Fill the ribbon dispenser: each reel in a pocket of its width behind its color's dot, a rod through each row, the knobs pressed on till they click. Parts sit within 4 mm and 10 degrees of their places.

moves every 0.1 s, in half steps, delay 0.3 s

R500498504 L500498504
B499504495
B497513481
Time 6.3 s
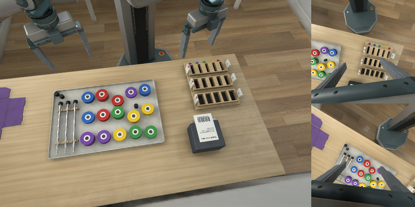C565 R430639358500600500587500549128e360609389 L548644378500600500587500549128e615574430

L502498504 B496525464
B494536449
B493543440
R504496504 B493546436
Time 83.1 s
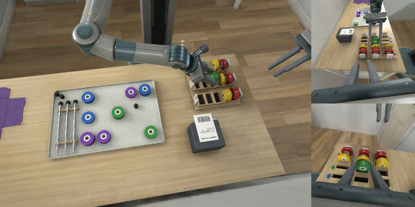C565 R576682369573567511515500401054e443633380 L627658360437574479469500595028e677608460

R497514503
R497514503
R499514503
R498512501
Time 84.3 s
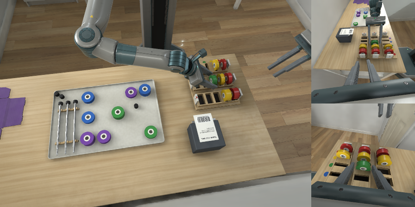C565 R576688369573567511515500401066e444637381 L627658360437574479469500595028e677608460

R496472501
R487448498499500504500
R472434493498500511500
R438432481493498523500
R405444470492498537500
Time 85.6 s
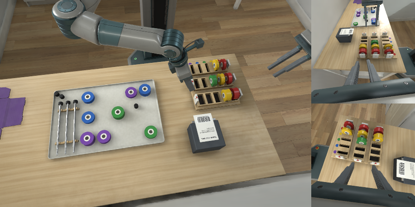C565 R538674355530595503519497402066e437606379 L627658360437574479468500595028e677608460

R320500440486496570500
R323504441485496571500
R323508441485496571500
R325512440485496571500
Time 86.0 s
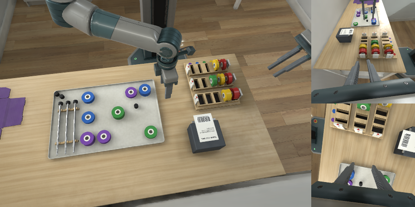C565 R511673345494600496522497402066e436596380 L627658360437574479469500595028e677608460

R329520441486496569500
R339528446487496566500e523512492
R368540455489496555500e525520491
R400548467491496541500e524530490
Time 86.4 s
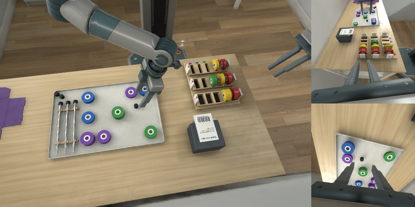C565 R484676335458590488525498403066e437594380 L627658360437574479468500595028e677608460

R438546479494498525500
R467538490496498514500
R486524496
R494512500
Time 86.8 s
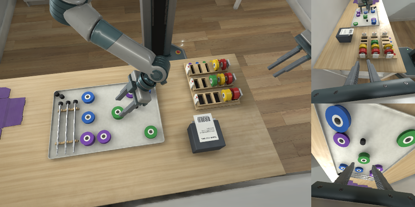C565 R466682329438576483527500404066e440597379 L627658360437574479468500595028e677608460

hold
hold
hold
hold
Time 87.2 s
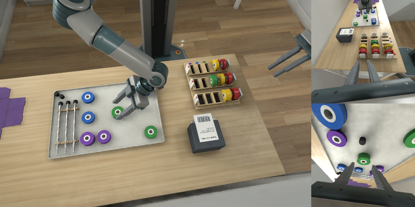C565 R465685328436574482527500404066e440599379 L627658360437574479468500595028e677608460

R499506503
R499516503
R497532503
R496542501
R496542501
R498534501500500500500
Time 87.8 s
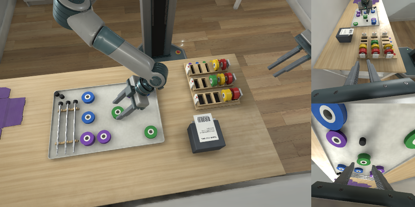C565 R465687328436574482527500404066e441600379 L627658360437574479468500595028e677608460

R499520503
hold
hold
hold
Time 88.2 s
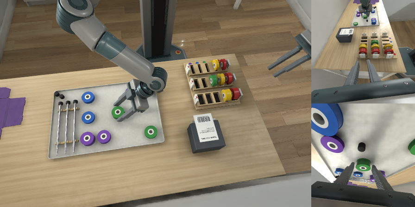C565 R464693328436574482527500404066e442604378 L627658360437574479468500595028e677608460

R498500501500500500460
R498500501500500500460
R499500503500500500460
R499500503500500500490
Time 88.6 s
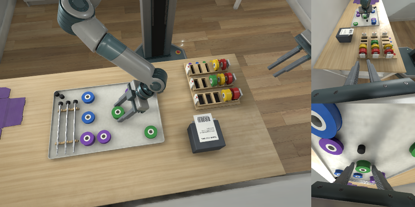C565 R465694328436574482527500404065e442604378 L627658360437574479469500595028e677608460

R499500503500500500490
R499500503500500500490
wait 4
R499490503
R499476503
R503450501501500497500
R512428504502502493500
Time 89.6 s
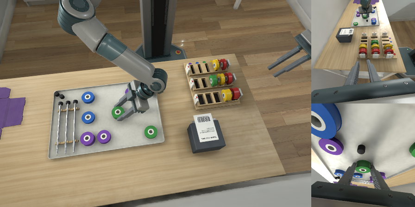C565 R465694328435574482527500404054e442604378 L627658360437574479469500595028e677608460

R539414508503502484500
R569412514505502473500
R604418519509502459500
R629428523511504447500
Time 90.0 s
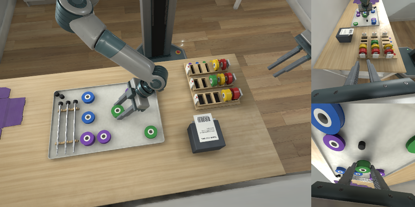C565 R466687329437576482527500404054e440599379 L627658360437574479469500595028e677608460

R647442527511504441500
R658456528512504437500
R665470529513504434500e513508495
R669480528515504433500
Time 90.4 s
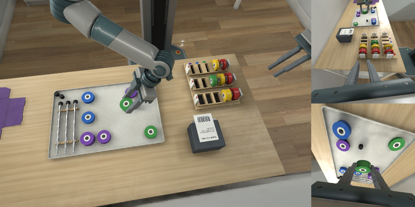C565 R479676331451586486526499403054e440594380 L627658360437574479468500595028e677608460

R671488529515504433500
R671494529514506431500
R671498529512506432500
R671502529512506432500
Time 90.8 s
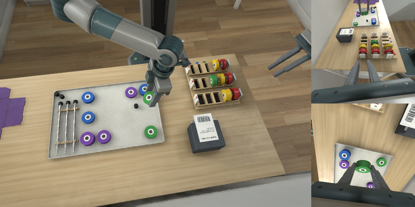C565 R508670336487599495523498403054e442595379 L627658360437574479468500595028e677608460

R671504529512504430500
R671504529514504430500e523584492
R669508528514506430500
R667510529514506431500
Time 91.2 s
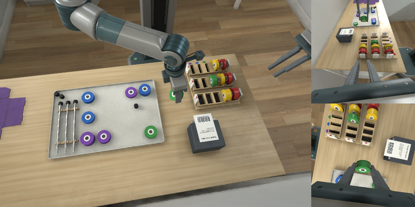C565 R535669340522598502519498402054e444604378 L627658360437574479469500595028e677608460

R655520526512506437500
R635530523511504445500
R601544518507504459500
R568552512505504473500
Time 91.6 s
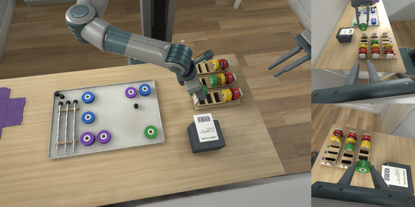C565 R562671345555583508516499401054e449618377 L627658360437574479468500595028e677608460

R539550508
R519540506
R508524504499500496500
hold
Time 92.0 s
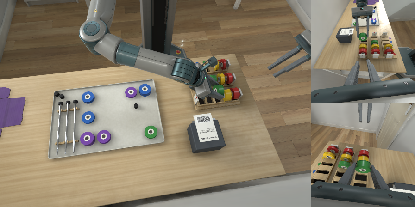C565 R578677347572569511514500401054e453631378 L627658360437574479468500595028e677608460

hold
hold
hold
hold
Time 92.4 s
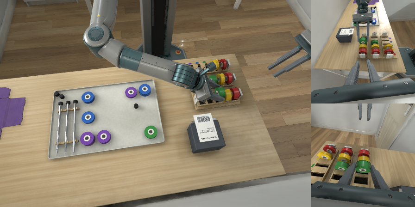C565 R580682348573567510514500401054e454634379 L627658360437574479469500595028e677608460

R499500503
R499504503501500497500
R498508501
R498510501
R498512501
R499512503
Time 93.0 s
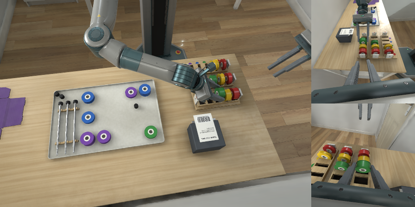C565 R580682348573567511514500401054e454635379 L627658360437574479468500595028e677608460

R499514503
R497514503
R496514501
R496512501
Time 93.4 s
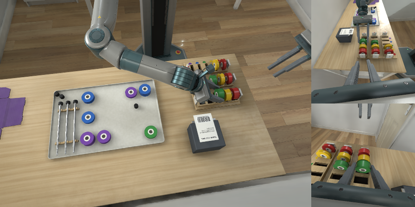C565 R580685348574567511514500401054e454637380 L627658360437574479469500595028e677608460

R498508501
R499504503500500500514
R499500503500500500512
hold
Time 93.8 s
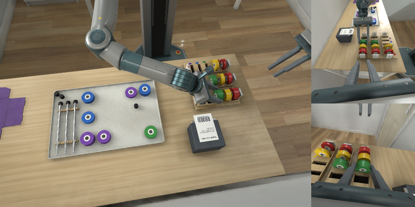C565 R580687348574567511514500401054e454638380 L627658360437574479469500595028e677608460

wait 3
R499486503
R496474501
R491450499497498503500
R483434495496498508500
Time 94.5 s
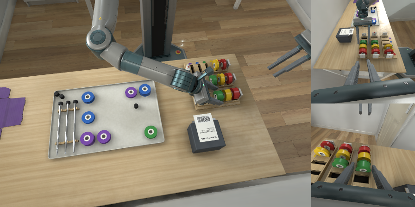C565 R580688348574567511514500401066e454638380 L627658360437574479468500595028e677608460

R465428485491494518500
R445436475489492529500
R422448464483488542500
R405460457479486550500
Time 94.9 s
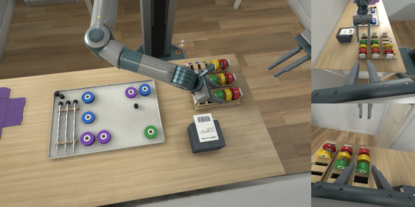C565 R579680347572568511515499401066e454631378 L627658360437574479469500595028e677608460

R392470451477484555500
R387476448475484557500e528402495 Le497502492
R386480447474484560500
R385482445475484562500
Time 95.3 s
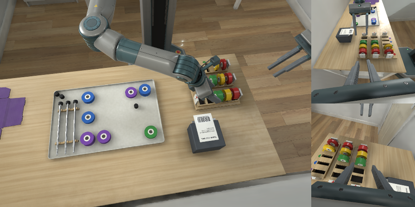C565 R567673341555583508522494403066e454616376 L627658360437574479468500595028e677608460

R385488445475484562500
R383492443475484562500
R383498443474484560500
R383502443474484560500
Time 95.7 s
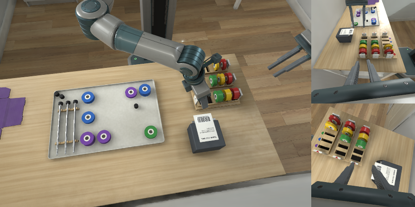C565 R550670332526596499533490406066e458603376 L627658360437574479469500595028e677608460

R385510443474484560500
R385516443475484562500
R387524444475484562500
R389530443474484560500
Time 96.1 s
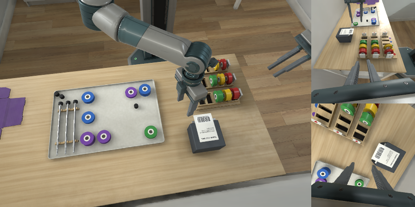C565 R532670323495599486545490411066e462596377 L627658360437574479468500595028e677608460

R394536446475484557500
R402542449476484553500
R420548460482486545500
R440552472486490532500
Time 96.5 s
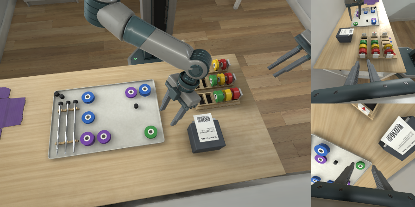C565 R515674314466590471555494417066e466596377 L627658360437574479468500595028e677608460

R464546483490494520500
R480538492
hold
hold
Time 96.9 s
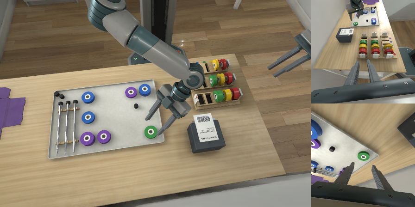C565 R503681308450578461561499421066e468599377 L627658360437574479468500595028e677608460

hold
R499500503
hold
hold
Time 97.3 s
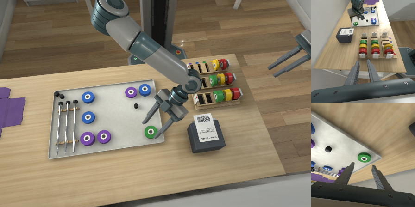C565 R501685306447574459562500421066e469602376 L627658360437574479468500595028e677608460

R499506503
R499516503
R499532503
R499542503
R499542503
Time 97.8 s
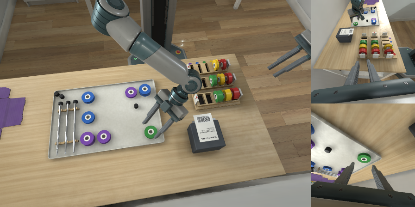C565 R501686306448574459562500421066e469603376 L627658360437574479468500595028e677608460

R499532503
R499520503
hold
hold
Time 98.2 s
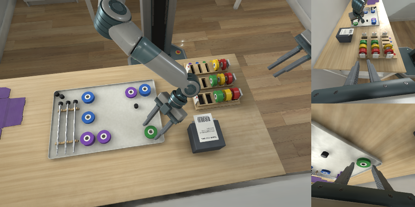C565 R501693306447574459562500421066e471607376 L627658360437574479468500595028e677608460

hold
R498498501500500500460
R499498503500500500460
R499498503500500500460
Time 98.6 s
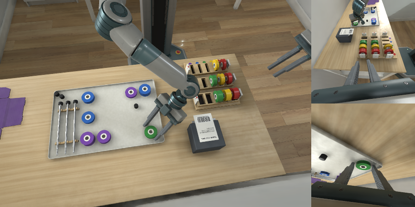C565 R501694306447574459562500421066e471608376 L627658360437574479469500595028e677608460

R499498503500500500490
R499498503500500500490
R496498501500500500490
hold
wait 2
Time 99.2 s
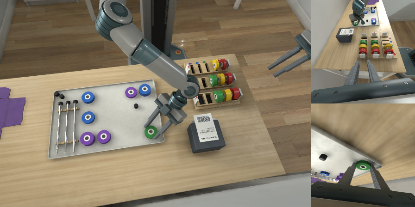C565 R501694306447574459562500421054e471608376 L627658360437574479468500595028e677608460

hold
R499498503
R499496503
R499488503
R499474503
R502450506501500497500
R507428514504502492500
R525414536509504482500
R542410560514508472500
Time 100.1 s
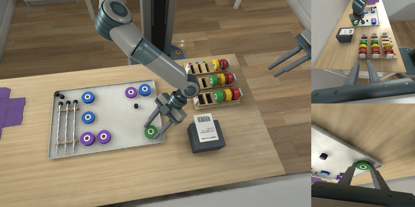C565 R502692306447574459562500421054e470606376 L627658360437574479469500595028e677608460

R564418586518512460500
R581428605523516450500e456452507
R593444616525518443500e449468507
R598456623527518438500e446486504
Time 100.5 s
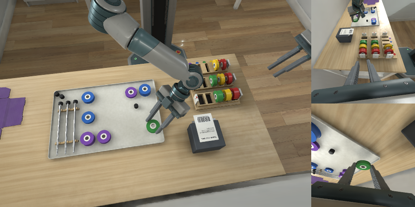C565 R506680312454581463560497420054e465597377 L627658360437574479469500595028e677608460

R601470626529518437500e442506503
R601480626529518437500e441522501
R603490625529518437500e443536501
R603494625527518438500e443546501
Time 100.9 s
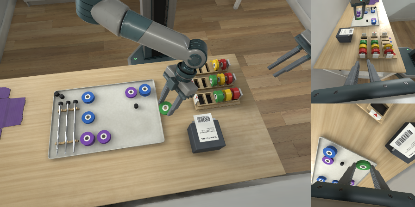C565 R521671330478595477551491414054e456592378 L627658360437574479469500595028e677608460

R605498624527518438500e448556501
R603500625529518437500e450564503
R603502625528516435500
R602504623528516435500
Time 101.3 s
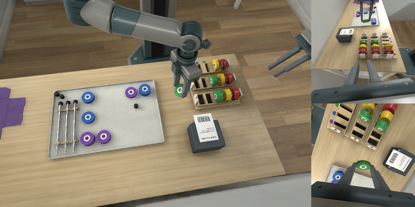C565 R537669349509599492539489408054e447597378 L627658360437574479469500595028e677608460

R602508623528516435500
R601510619529518437500
R594518611526516440500
R583528598522514448500
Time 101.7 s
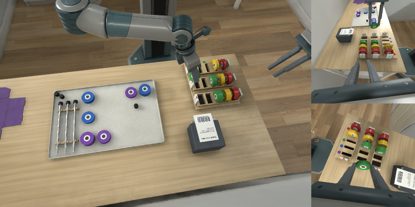C565 R553670368541591503527491404054e440609378 L627658360437574479469500595028e677608460

R565540577518510460500
R546550552512506473500
R528548531
R514540516e506536506
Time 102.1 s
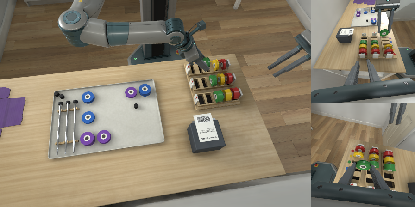C565 R566673383565576509517497402054e437621380 L627658360437574479469500595028e677608460

R506524506
R501512504
hold
hold
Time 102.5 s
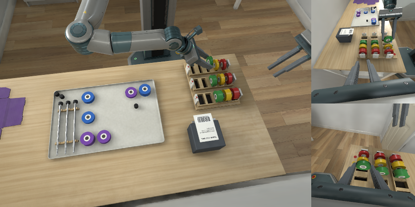C565 R572681389573567511515500401054e438633381 L627658360437574479468500595028e677608460

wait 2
R499500503501502497500
R497504503
R496508501
R496510501
